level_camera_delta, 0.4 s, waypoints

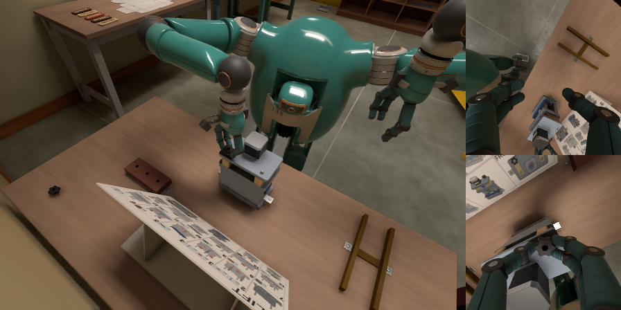R 17 482 441, 0 100 0, -51 0 86, 23, tips 0 -20 145, 12 20 146, -12 19 146. L 384 350 420, -1 100 0, -13 0 -99, 60, tips 0 39 145, 12 -38 146, -12 -38 146. Base. Camera 682, 4 75 66, 100 -6 0

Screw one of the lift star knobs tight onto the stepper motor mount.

R500497500500530501485t500513496i500490497m500492498 L500500500500500500499t500500500i500500500m500500500
